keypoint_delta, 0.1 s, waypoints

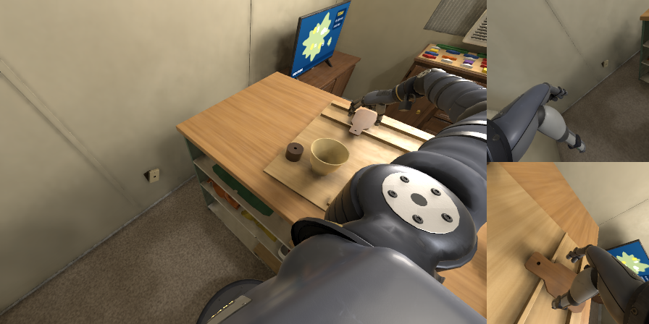R 490 472 624, 12 98 14, -75 0 66, 88, tips 15 -5 124, 24 98 126, 6 98 126, -10 40 66, -21 39 59. L -465 280 -37, 0 100 0, 64 0 -77, 96, tips 15 12 123, 21 -106 124, 4 -106 125, -13 -107 122, -28 -104 102. Base. Head -40 50. Camera 530, 0 77 64, 100 0 0

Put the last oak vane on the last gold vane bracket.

R501500500505500497499500503t500499500i500499500m500500500r500500500l501500499 L500500499 B500500500 E504498
